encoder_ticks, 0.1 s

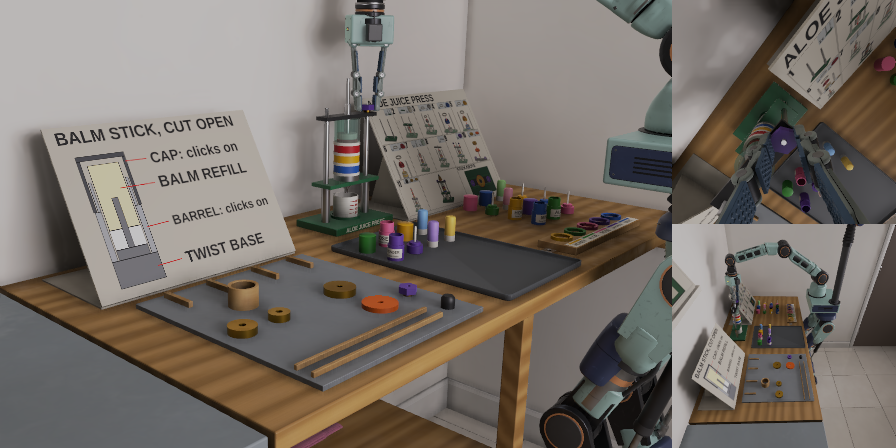R joints -16 49 -9 56 7 75 44, 656 135 269, 0 0 -100, -58 -81 0, 27. Torso joints 384. Base. Camera -426 1430 441, 65 -72 -26, -74 -67 1
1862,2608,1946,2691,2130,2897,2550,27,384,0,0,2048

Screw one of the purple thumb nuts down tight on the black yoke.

1837,2614,1891,2688,2176,2901,2821,22,383,0,0,2048
